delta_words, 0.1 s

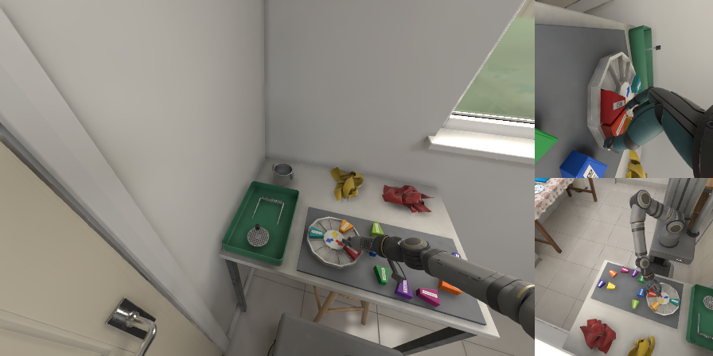R 306 664 369, 16 83 54, -96 0 28, 37, tips 12 5 104, 12 73 106, 6 38 53. Base. Camera 704, 0 69 73, 100 0 0

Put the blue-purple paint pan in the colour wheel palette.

R up 1 open 3t501498500i500502500m500500505 B500500500
